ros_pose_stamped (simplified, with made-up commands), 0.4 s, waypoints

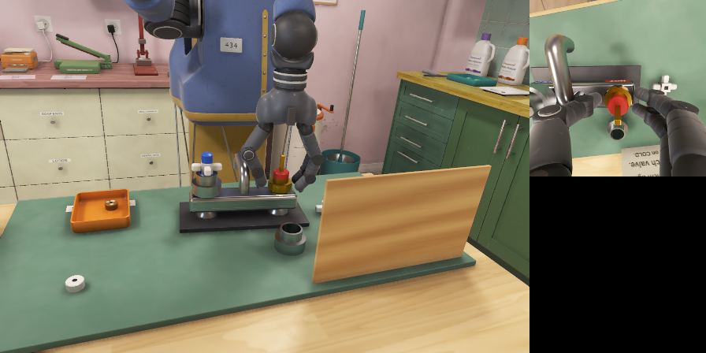R 709 -47 98, 0 0 -100, 14 99 0, 52, tips 0 -38 176, 15 36 178, -15 37 178. Base. Camera 1365 -271 410, -88 26 -41, 25 97 6
pose: {position: {x: 0.7094, y: -0.0474, z: 0.0976}, orientation: {x: -0.069, y: -0.998, z: 0.002, w: 0.001}}
gripper: {position: 0.0523}
thumb: {thumb_x: 0.0000, thumb_y: -0.0384, thumb_z: 0.1761}
index: {index_x: 0.0152, index_y: 0.0363, index_z: 0.1782}
middle: {middle_x: -0.0152, middle_y: 0.0365, middle_z: 0.1783}
base: {forward: 0.0000, left: 0.0000, turn_left: 0.000}

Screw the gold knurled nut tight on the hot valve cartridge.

pose: {position: {x: 0.7097, y: -0.0470, z: 0.0981}, orientation: {x: 0.322, y: -0.947, z: 0.001, w: 0.001}}
thumb: {thumb_x: 0.0000, thumb_y: -0.0382, thumb_z: 0.1761}
index: {index_x: 0.0152, index_y: 0.0371, index_z: 0.1781}
middle: {middle_x: -0.0152, middle_y: 0.0374, middle_z: 0.1782}
